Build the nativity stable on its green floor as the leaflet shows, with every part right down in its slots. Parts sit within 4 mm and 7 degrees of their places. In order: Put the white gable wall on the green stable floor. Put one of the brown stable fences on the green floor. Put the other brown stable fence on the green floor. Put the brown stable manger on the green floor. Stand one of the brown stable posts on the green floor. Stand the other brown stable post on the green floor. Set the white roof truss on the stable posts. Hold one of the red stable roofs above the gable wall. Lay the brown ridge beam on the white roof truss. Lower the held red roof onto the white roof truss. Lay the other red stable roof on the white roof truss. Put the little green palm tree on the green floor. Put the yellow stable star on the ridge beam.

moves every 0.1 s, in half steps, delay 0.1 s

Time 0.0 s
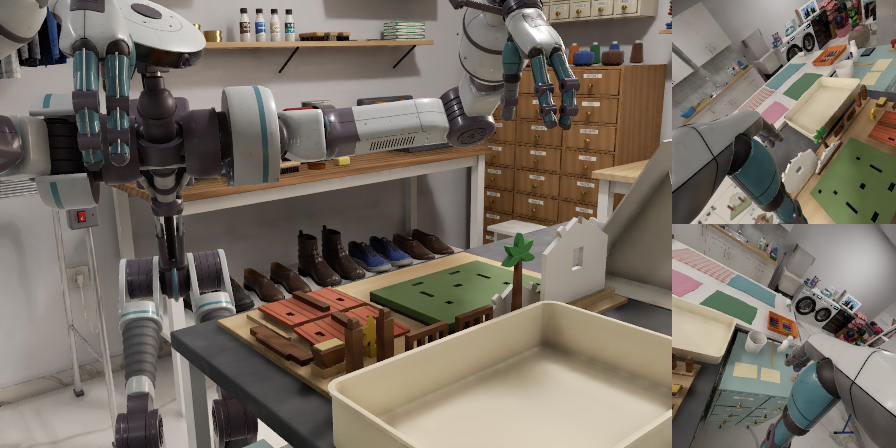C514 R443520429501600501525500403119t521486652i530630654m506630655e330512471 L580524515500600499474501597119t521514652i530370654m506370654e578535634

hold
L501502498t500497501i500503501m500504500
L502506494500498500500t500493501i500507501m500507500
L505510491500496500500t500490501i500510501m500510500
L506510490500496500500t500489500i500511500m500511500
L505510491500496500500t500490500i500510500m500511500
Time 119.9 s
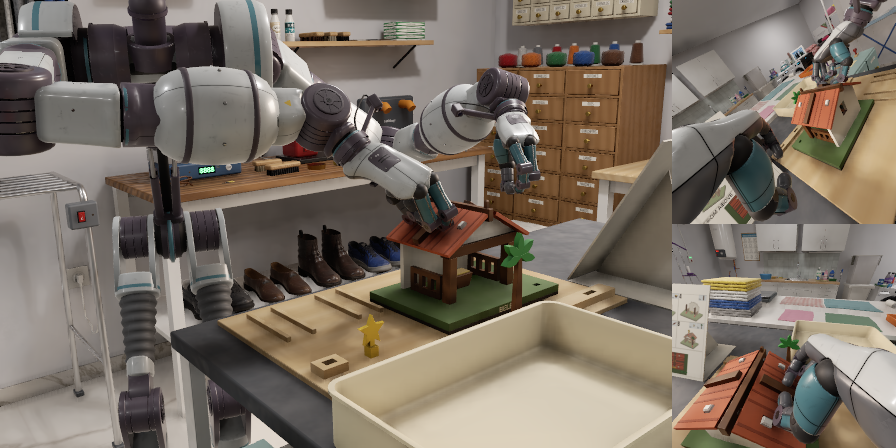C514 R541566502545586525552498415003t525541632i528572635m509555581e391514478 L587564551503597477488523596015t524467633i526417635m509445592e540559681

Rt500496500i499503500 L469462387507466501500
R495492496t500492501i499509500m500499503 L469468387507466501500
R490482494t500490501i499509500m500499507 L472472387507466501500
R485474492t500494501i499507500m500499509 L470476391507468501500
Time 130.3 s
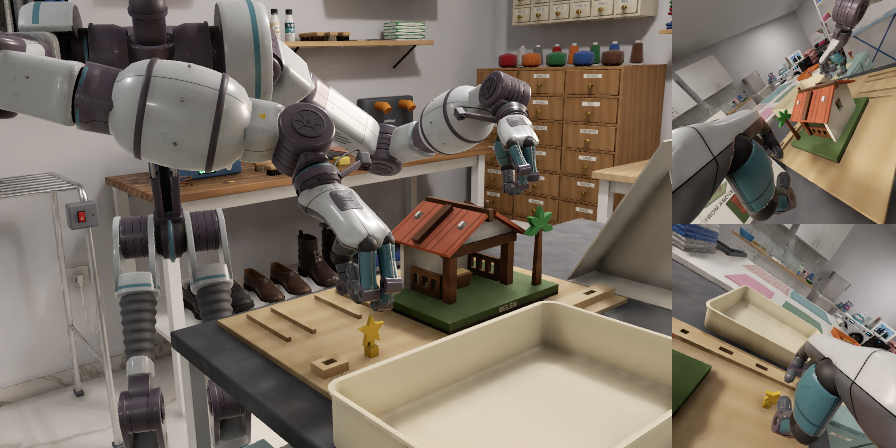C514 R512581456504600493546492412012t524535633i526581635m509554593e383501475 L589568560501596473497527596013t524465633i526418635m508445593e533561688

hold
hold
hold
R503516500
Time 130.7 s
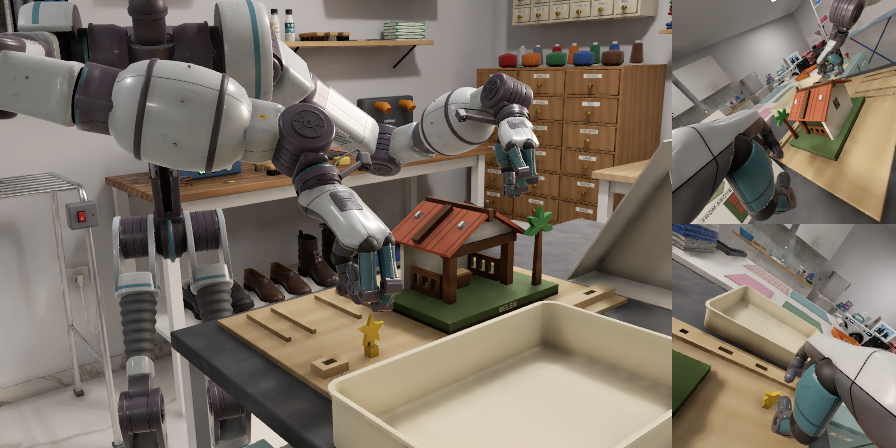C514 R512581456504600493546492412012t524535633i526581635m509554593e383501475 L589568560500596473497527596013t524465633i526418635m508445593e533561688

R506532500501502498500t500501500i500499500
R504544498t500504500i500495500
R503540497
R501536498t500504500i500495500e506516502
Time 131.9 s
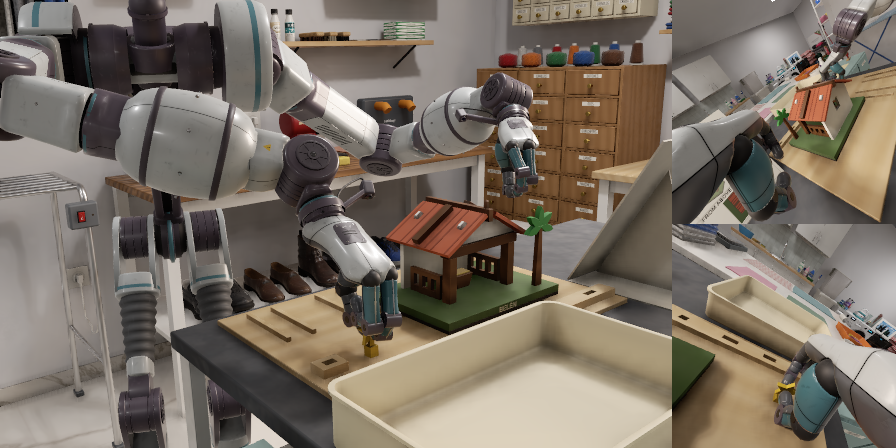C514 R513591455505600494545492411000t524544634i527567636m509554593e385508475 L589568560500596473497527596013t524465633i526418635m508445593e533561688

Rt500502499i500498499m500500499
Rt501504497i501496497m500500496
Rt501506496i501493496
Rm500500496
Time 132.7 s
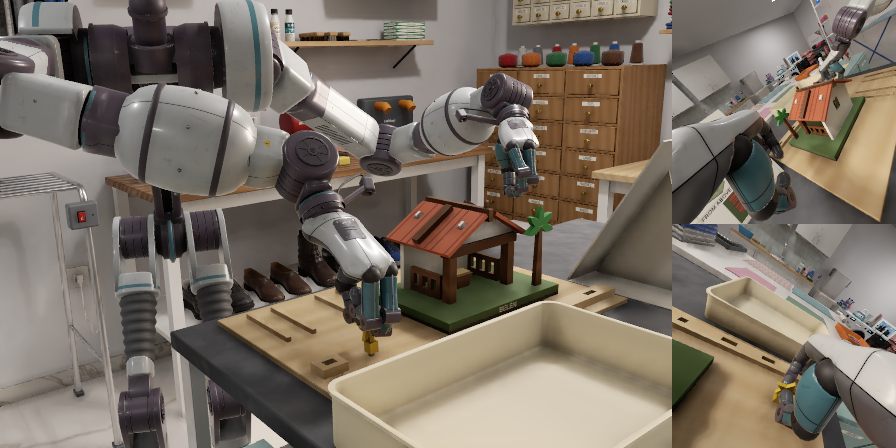C514 R513588455505600494545492411000t524545633i528566635m509554585e384507475 L589568560500596473497527596013t524465633i526418635m508445593e533561688

R520444517e514466502
R541436536t501506497m500500496e536460508
R559432554e556460515
R568432562e565464520
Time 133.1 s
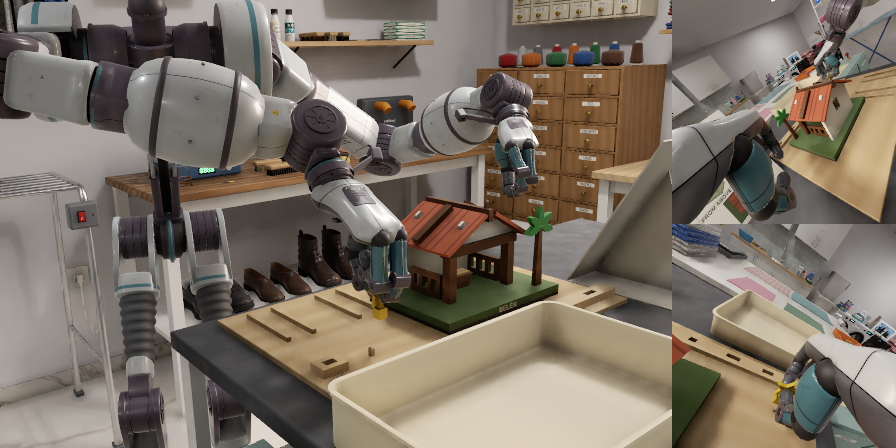C514 R520576462505600494545492411000t524545633i528566636m509554581e390500476 L589568560500596473497527596013t524465633i526418635m508445593e533561688

R574432565m500501498e568488523
R575432566e568528525
R575438569e570540530
R575436569
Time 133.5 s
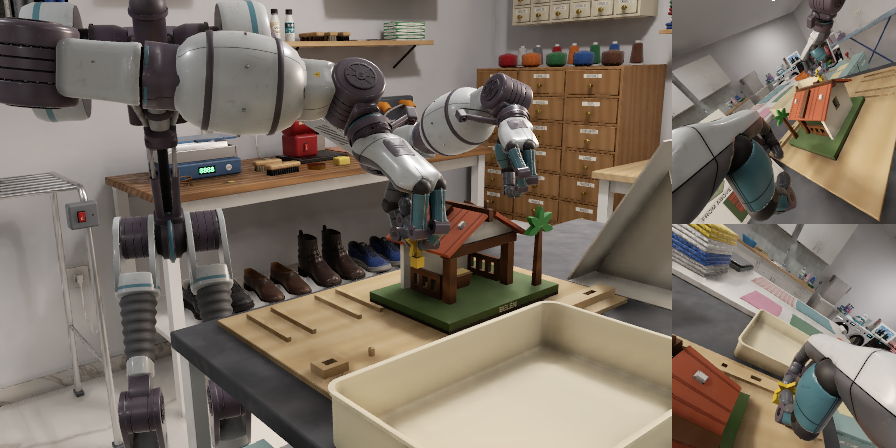C514 R534563475505600495545493411000t524545633i528566636m509555579e404502481 L589568560500596473497527596013t524465633i526418635m508445593e533561688

R577438567
R577440570
R577444570497500500500e582470549
R577450570e581468553
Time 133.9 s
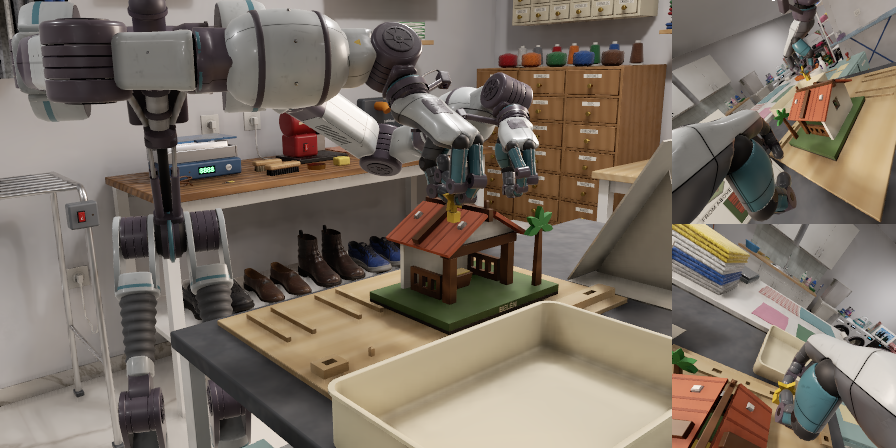C514 R549551489505600494545493411000t524545633i528566636m509555579e420498490 L589568560500596473497527596013t524465633i526418635m508445593e533561688

R568464559e571476549
R550484544e552490538
R529498525
hold
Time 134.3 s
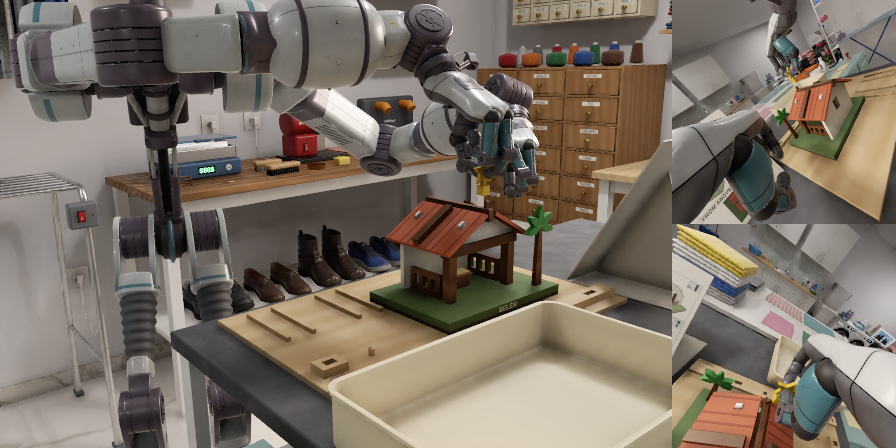C514 R560546499504600494545493411000t524545633i528566636m509555579e431495498 L589568560500596473497527596013t524465633i526418635m508445593e533561688

R502500501
hold
hold
hold
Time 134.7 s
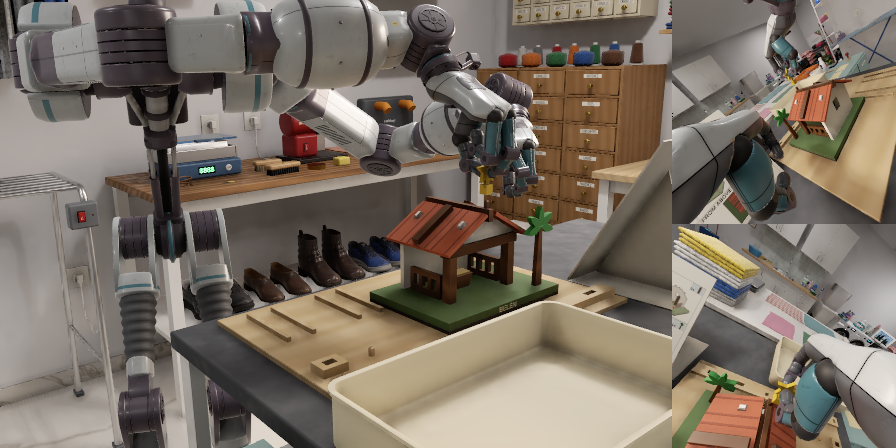C514 R560546499505600494545492411000t524545633i528566636m509555579e432495498 L589568560500596473497527596013t524465633i526418635m508445593e533561688

R502504501
R502508501
R500510503
R500510503
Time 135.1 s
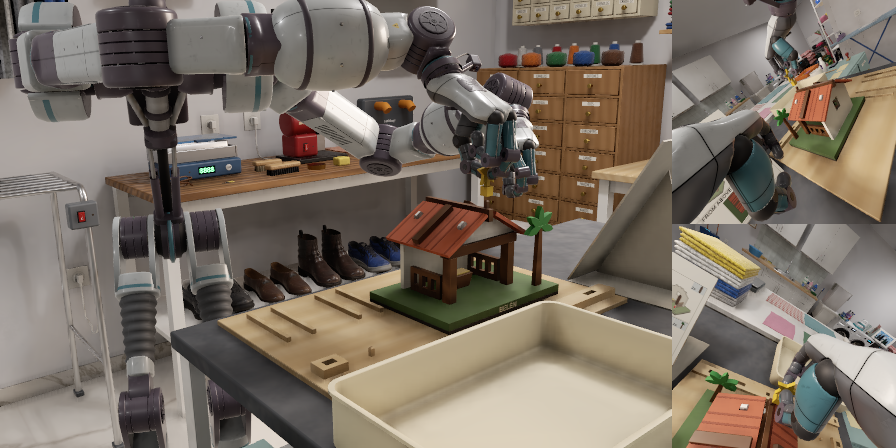C514 R560547500505600494545492411000t524545633i528566636m509555579e432495498 L589568560500596473497527596013t524465633i526418635m508445593e533561688

R502510501
R500510500
R500510500
R498510499
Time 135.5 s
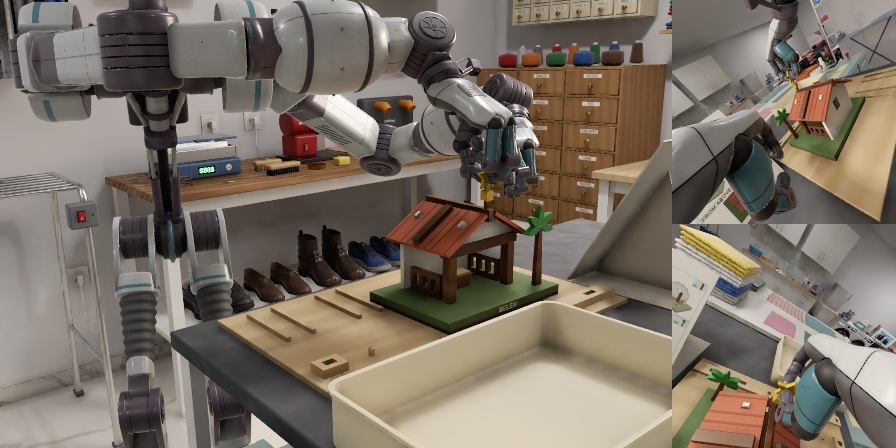C514 R560549500505600494545492411000t524545632i528566635m509555579e432496498 L589568560500596473497527596013t524465633i526418635m508445593e533561688

R500514500
R501498498
Rt501505499i501493496
hold
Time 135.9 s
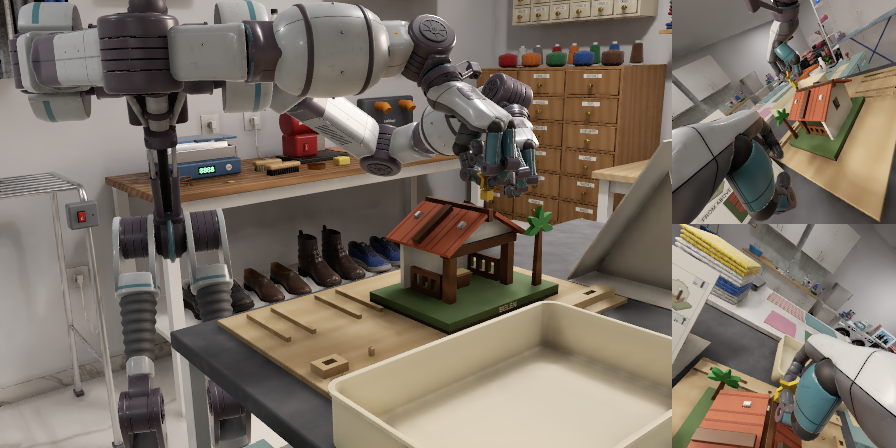C514 R561549500505600494545492411000t524545632i528566635m509555579e432497499 L589568560500596473497527596013t524465633i526418635m508445593e533561688

hold
hold
hold
R498500499
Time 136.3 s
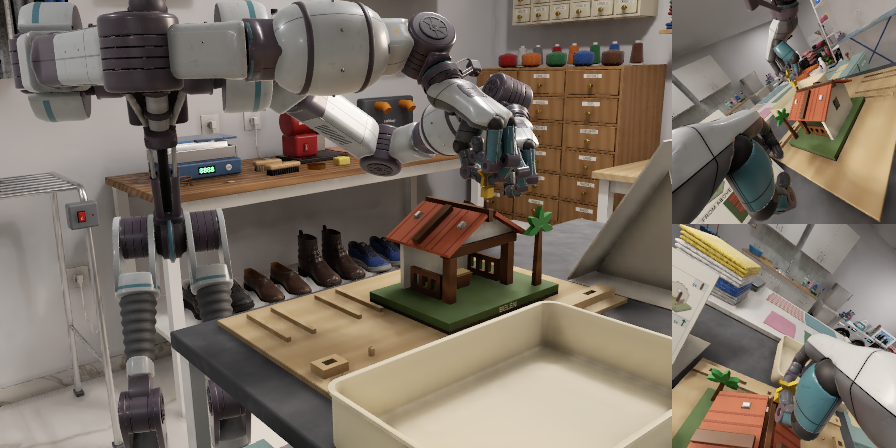C514 R561549500505600494545492411000t524545633i528566635m509555579e432497499 L589568560500596473497527596013t524465633i526418635m508445593e533561688

R497502497
hold
hold
hold
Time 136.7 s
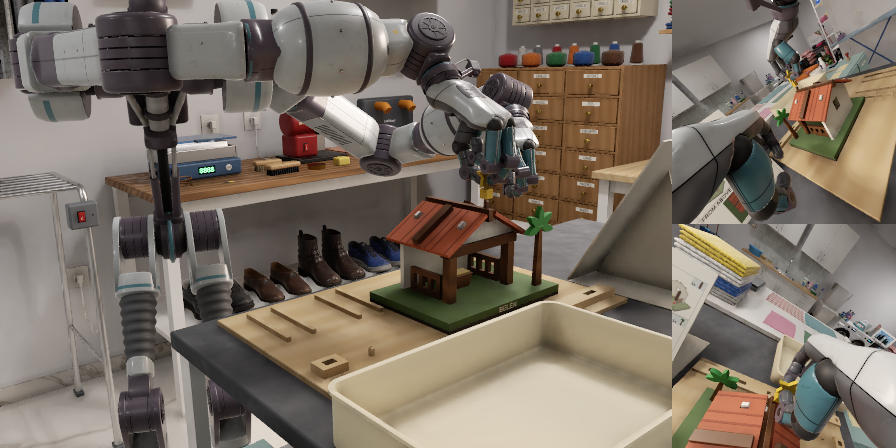C514 R560549499505600494545492411000t524545633i528566635m509555579e432497498 L589568560500596473497527596013t524465633i526418635m508445593e533561688

hold
R502502501
R500506503500502500500
R500510503
R500512500
R500512500
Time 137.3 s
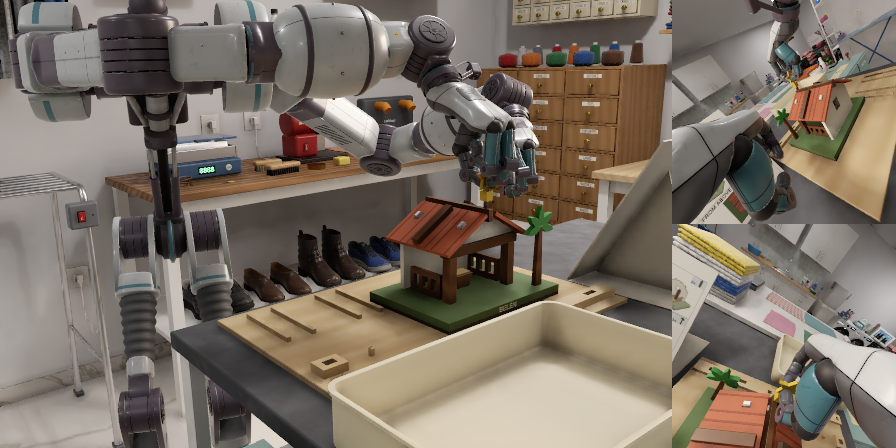C514 R560551500505600494544492411000t524545633i528566635m509555579e432498499 L589568560500596473497527596013t524465633i526418635m508445593e533561688

R500512500
R500510500
R500510500
hold
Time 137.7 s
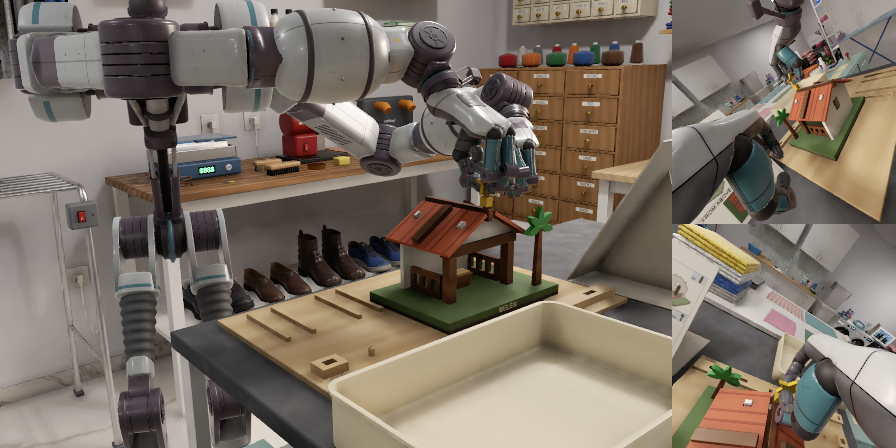C514 R560553500505600494544492411000t524545633i528566635m509555579e432499499 L589568560500596473497527596013t524465633i526418635m508445593e533561688

R500504500
hold
hold
R500500500t501504498i501494496
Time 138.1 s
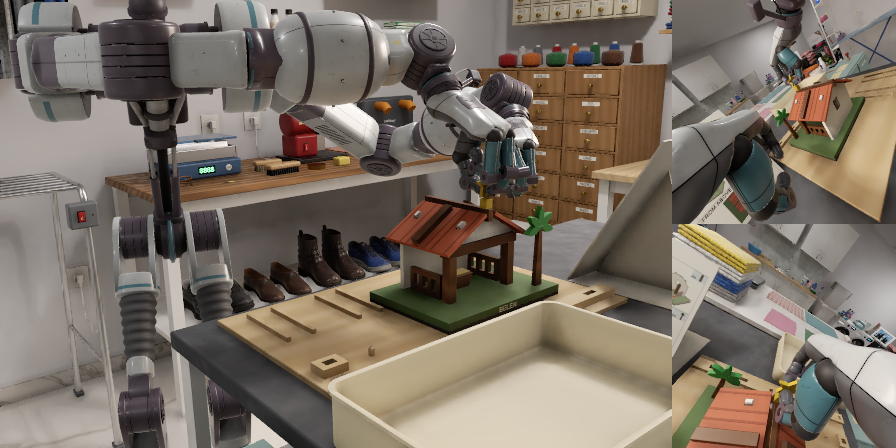C514 R560553500505600494544492411000t524545633i528566635m509555579e432499499 L589568560500596473497527596013t524465633i526418635m508445593e533561688

R500498500t500502500i500498499
Rt500499500i500501500
hold
Rt500499500i500501500
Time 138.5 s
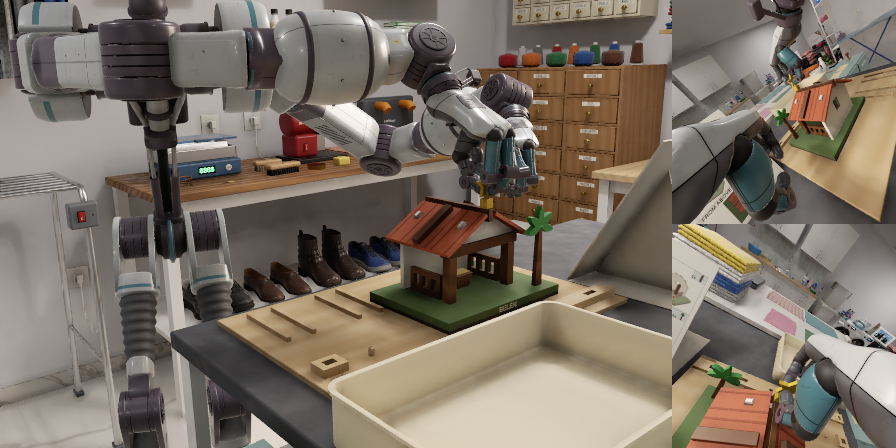C514 R560553500505600494544492411000t523544633i527567636m509555579e432499499 L589568560500596473497527596013t524465633i526418635m508445593e533561688

R500498500t500499500
R499488502t501497500i500503500
R499478502t501493500i499508499m500499503
R499464502t501490501i499512499m500500507e500476500
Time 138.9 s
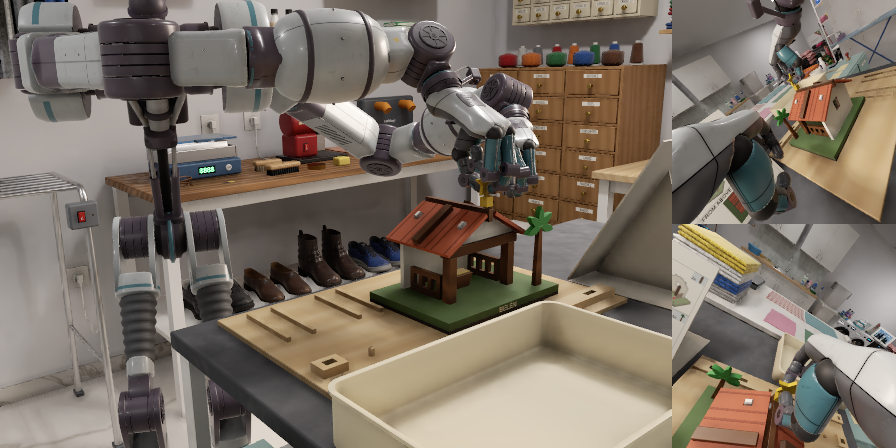C514 R560551500505600494544492411001t524541633i527571636m509555579e432498498 L589568560500596473497527596013t524465633i526418635m508445593e533561688

R496460502t500494500m500501509e498472499
R482462500500494500500t500498500i499505500m500500508
R460476497500488500500t500502499m499500507
R430486489498482499500t500502500m499499505
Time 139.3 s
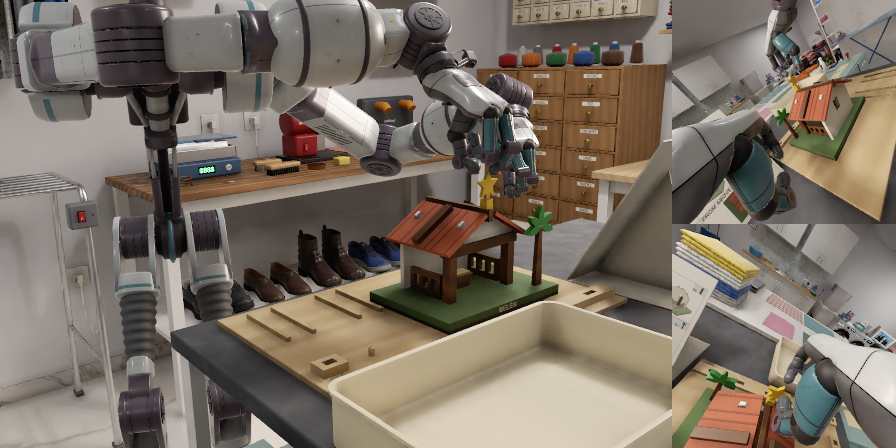C514 R557544500505600493548492413011t524535633i526580635m509555590e428494495 L589568560500596473497527596013t524465633i526418635m508445593e533561688

R405494483498476499500t500498500i500503500e397498433
R392500480498474499500t500494500i499506500e378500430
R387504480498472499500t500491500i499509500e373504436
R388510482500472500500t500491500i498510501e367512442
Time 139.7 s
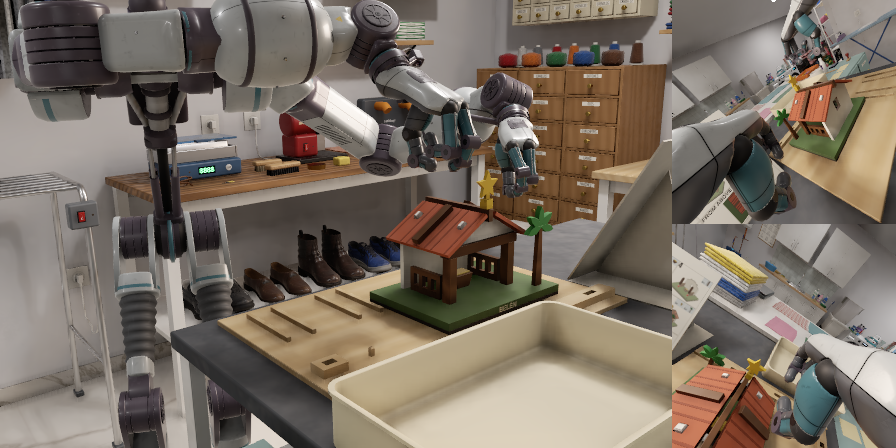C514 R537543496508599492562488422018t524531633i525585635m508554592e405494482 L589568560500596473497527596013t524465633i526418635m508445593e533561688

R388512482500470500500t499489506i498511506e364514449
R390514483500470500500t497489512i497509510e366514459
R388514482501470498500t497488517i497511516e359516466
R388514482501472498500t499492513i499506512e360516475
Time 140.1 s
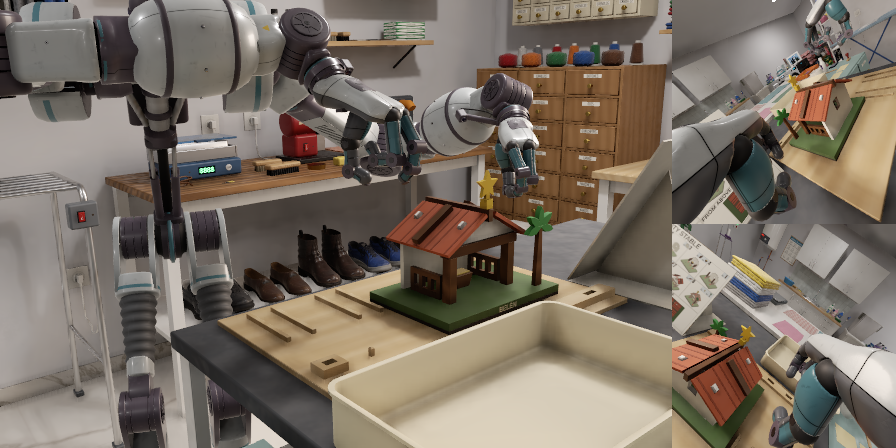C514 R515545492511599491576486437039t522517645i522599646m508554592e379497474 L589568560500596473497527596013t524465633i526418635m508445593e533561688

R390516480501472498500e357518484
R391518481500472497500t500497503i500500502e358518492
R392522480500472497500t500499500e356516501
R394528481501472498500e362518509
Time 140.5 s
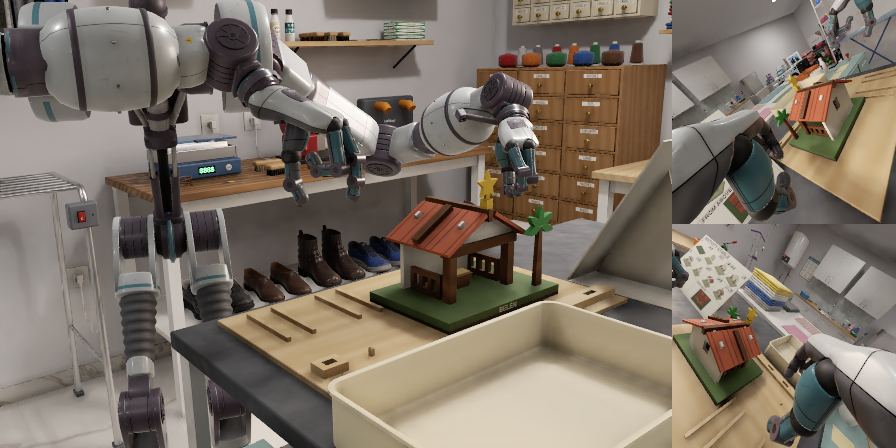C514 R494549488515599492587483453046t521512652i522603653m508554592e350500472 L589568560500596473497527596013t524465633i526418635m508445593e533561688

R404528482501474498500t500500499e375514515
R427528486501478498500
R454528492501484498500t500500501
R480518496
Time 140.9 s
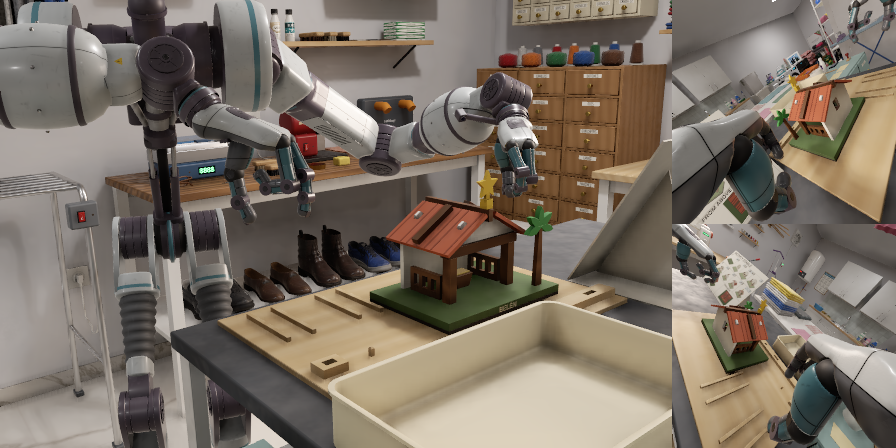C514 R478554486518598494593481467046t521512652i521603653m508554592e330503474 L589568560500596473497527596013t524465633i526418635m508445593e533561688

hold
R501500498
hold
hold
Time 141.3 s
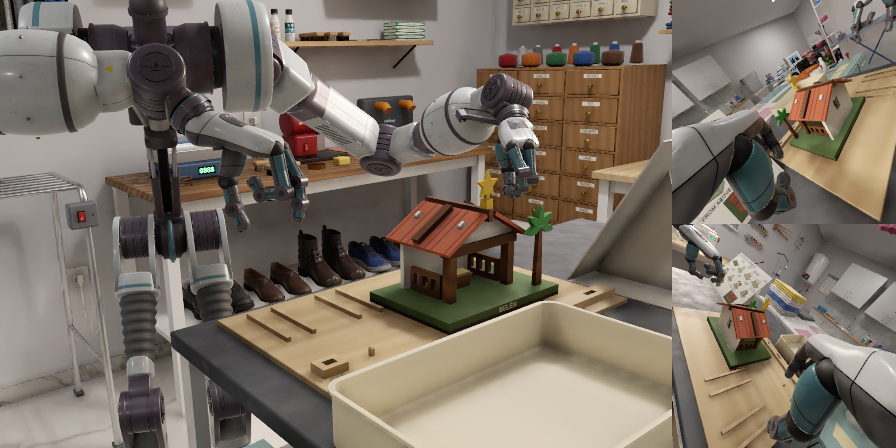C514 R478555485517598495593482468045t522512652i521603653m508554592e329504475 L589568560500596473497527596013t524465633i526418635m508445593e533561688

Rt499500500
hold
hold
hold
hold
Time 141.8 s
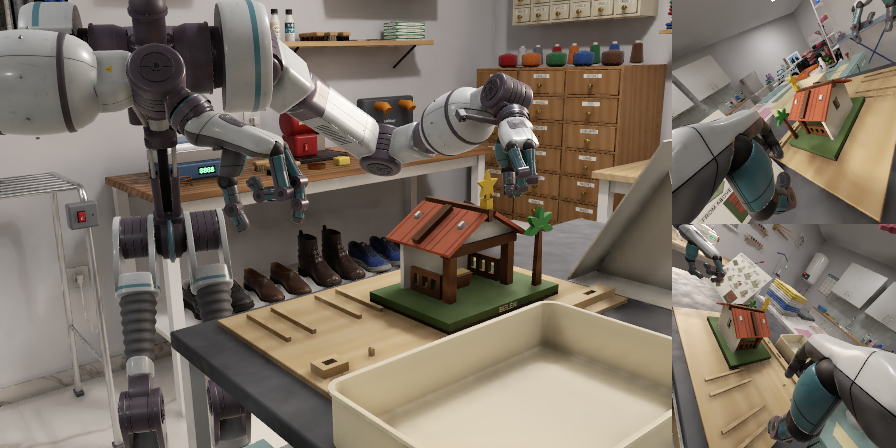C514 R478555485517598495593482468045t521512652i521603653m508554592e329504475 L589568560500596473497527596013t524465633i526418635m508445593e533561688

hold
hold
hold
hold
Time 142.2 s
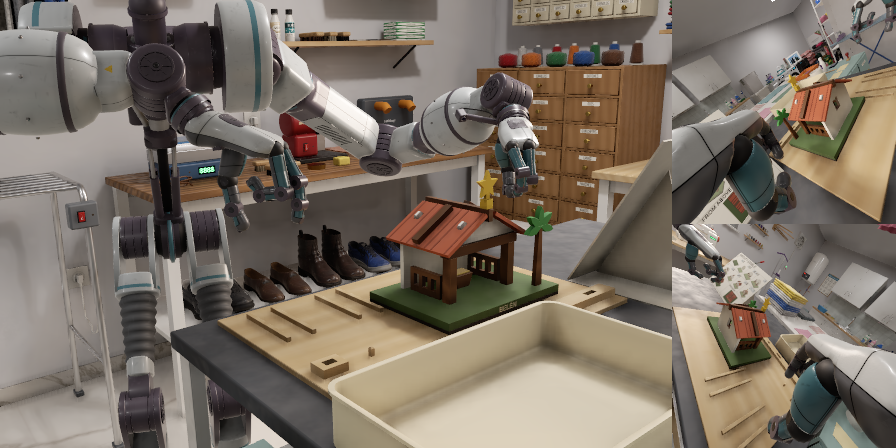C514 R478555485517598495593482468045t521512652i521603653m508554592e329504475 L589568560500596473497527596013t524465633i526418635m508445593e533561688

done
